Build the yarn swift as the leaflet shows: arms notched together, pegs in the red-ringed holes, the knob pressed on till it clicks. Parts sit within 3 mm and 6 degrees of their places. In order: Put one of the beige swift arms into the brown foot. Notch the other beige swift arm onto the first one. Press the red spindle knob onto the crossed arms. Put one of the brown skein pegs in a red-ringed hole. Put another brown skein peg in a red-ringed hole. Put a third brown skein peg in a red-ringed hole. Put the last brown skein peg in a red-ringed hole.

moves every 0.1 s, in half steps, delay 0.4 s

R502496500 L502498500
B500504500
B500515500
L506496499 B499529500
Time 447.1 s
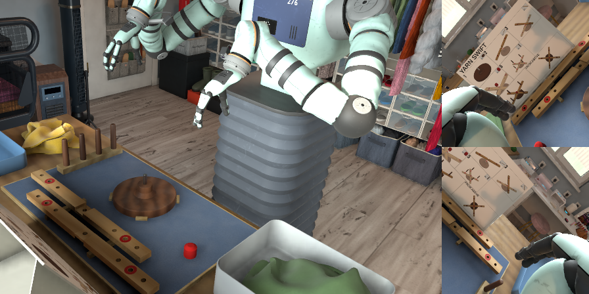C528 R443591525500600500433500426081t513490603i518589604m503590605e456595599 L505600469500600500567500574080t513510603i518411604m503410605e579584449

B499541500
B499551501
B499558501
B498559501
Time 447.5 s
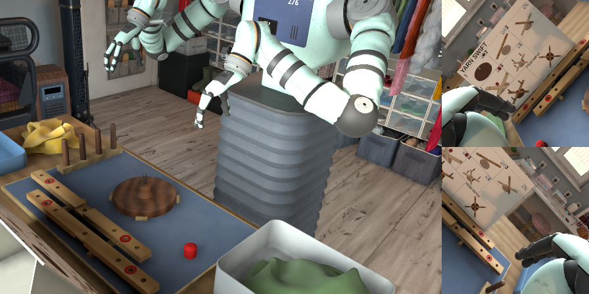C528 R445592524501600499433500426081t513490603i518589604m503590605e458595597 L507600467501600500567500574080t513510603i518411604m503410605e582584447

B498556500
B499551500
R495500509 B499542501
B499529501
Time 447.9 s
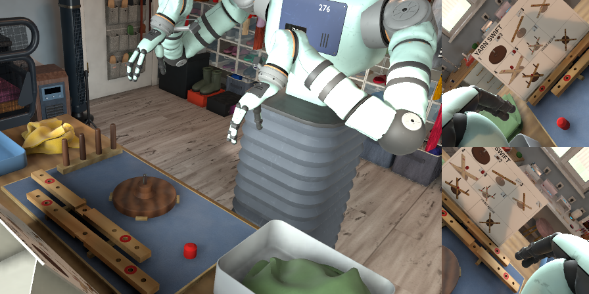C528 R465591506500600500433500425081t513490603i518589604m503590605e473594582 L527600450500600500567500575080t513510603i518411604m503410605e599584433

B500514500
hold
hold
hold
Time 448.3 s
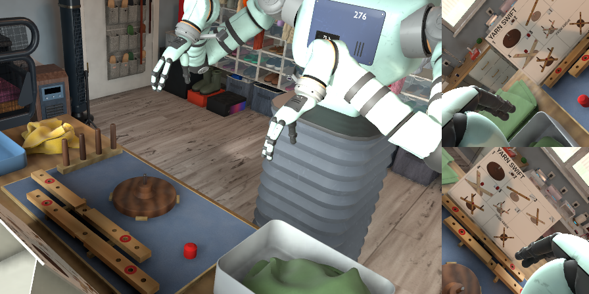C528 R479591494500600500433500425081t513490603i518589604m503590605e490595569 L541600438500600500567500575080t513510603i518411604m503410605e615584419

hold
hold
hold
R504500499e488490512 L504502499e499498496
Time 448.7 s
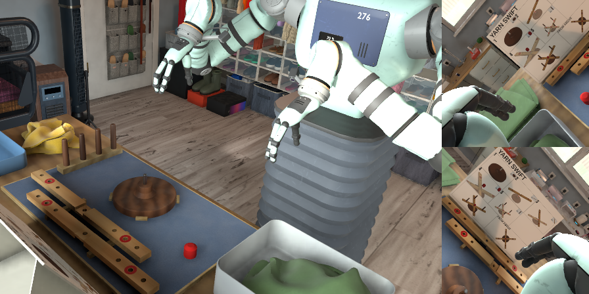C528 R480591493501600500433500426081t513490603i518589604m503590605e493595567 L542600437501600500567500575080t513510603i518411604m503410605e617584417

R500514502e469472532 L500512502e498498488
R499528504e458468540 L497526504e499506482
R499538504e460476537 L499538504e497516479
R500546500e467486532 L502546500e497522479
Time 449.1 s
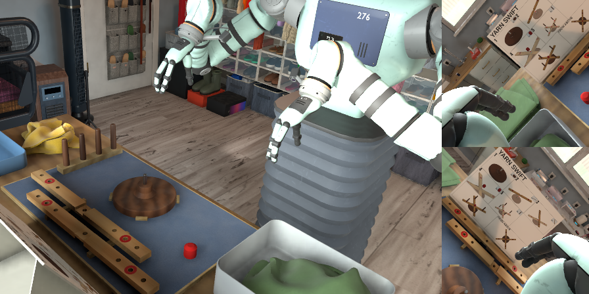C528 R482591492500600500433500425081t513490603i518589604m503590605e493595566 L543600436500600500567500575080t513510603i518411604m503410605e617584416

R502548498e474494527 L502548498e497524481
R504544499e479500519 L504544499e496524483
R504536501e480504511 L504536501e494524485
R502532502500500498500e483506508 L502534500e492524485
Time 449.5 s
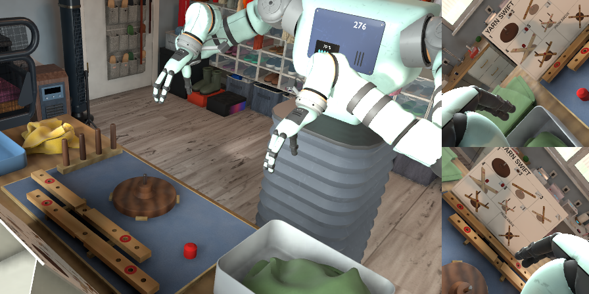C528 R481599493500600500433500426081t513490603i518589604m503590605e486589574 L543608437500600500567500575080t513510603i518411604m503410605e617585413

R502536502e483508506 L502536500e492524485
R502536500e485508506 L502538500502500498500e490522482
R502538500e485508506 L502540500e490522482
R502536500e485508504 L504538501500500500500e490522482
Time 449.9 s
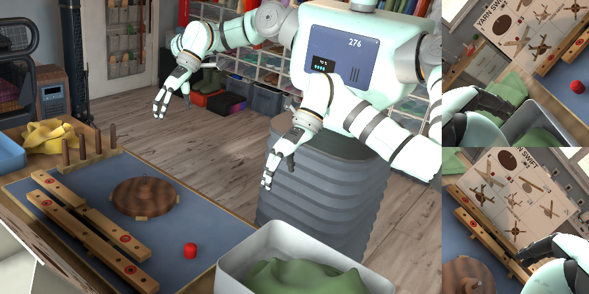C528 R481609492500600500433500426081t513490603i518589604m503590605e481589578 L543618436500600500567500575080t513510603i518411604m503410605e616591410

R502538500e485508504 L504538501e488520482
R504538501e485506504 L502536500e487516480
R504534503e486502502 L502534500e485512480
R504528503e486498502 L504528503e481504479
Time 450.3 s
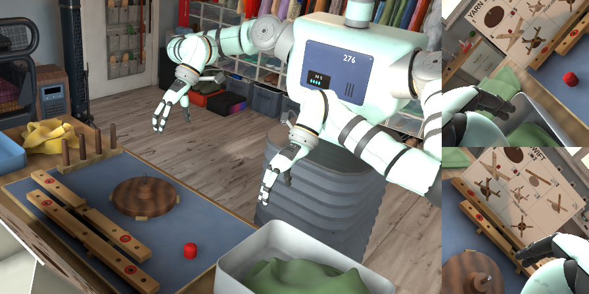C528 R481619492501600500433501426081t513490603i518589604m503590605e477591580 L543628436501600501567499575080t513510603i518411604m503410605e614596406

R502518500e488490500 L504516503e483492479
R502504500498500502500e494482501 Le488480486
R504496503e500488502 L502498500500500500500
R504496503500500500500e500498498
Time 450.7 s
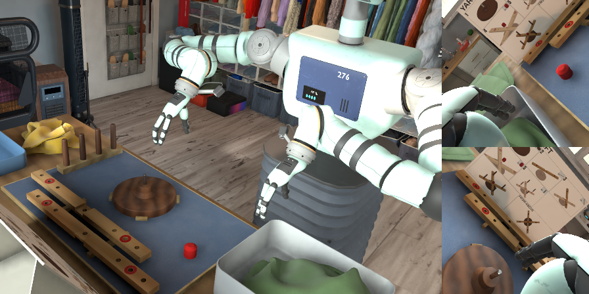C528 R481627492501600500433501426081t513490603i518589604m503590605e474592581 L543636436501600501567499575080t513510603i518411604m503410605e612600402

hold
hold
R485504490t500502501i500498501m500498500 L504482501
R468508481t500507501i500493501m500492500 L506464499
